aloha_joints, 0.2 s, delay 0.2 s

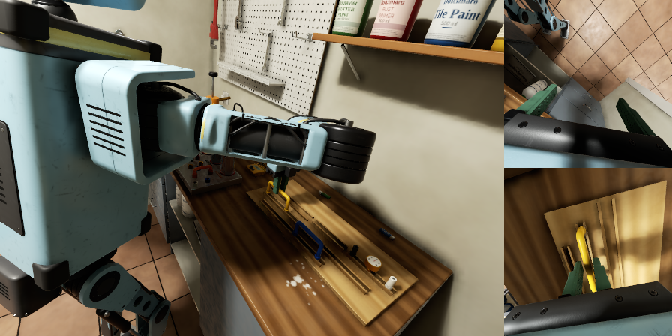R joints 99 76 -105 111 -97 74 -20, 384 -418 77, 0 0 -100, 84 -55 1, 20. L joints -13 69 41 134 86 -114 31, 253 447 197, 0 -1 -100, 0 100 -1, 110. Torso joints 502. Base. Camera -287 -562 538, 81 31 -50, 42 -90 12
[-0.221, 1.196, 0.710, 2.334, 1.501, -1.988, 0.549, 1.00, 1.723, 1.321, -1.826, 1.936, -1.696, 1.295, -0.354, 0.18, 0.502, 0.000, 0.000, 0.000]

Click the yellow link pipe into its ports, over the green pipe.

[-0.221, 1.196, 0.711, 2.335, 1.501, -1.988, 0.548, 1.00, 1.731, 1.326, -1.818, 1.942, -1.690, 1.309, -0.355, 0.00, 0.502, 0.000, 0.000, 0.000]
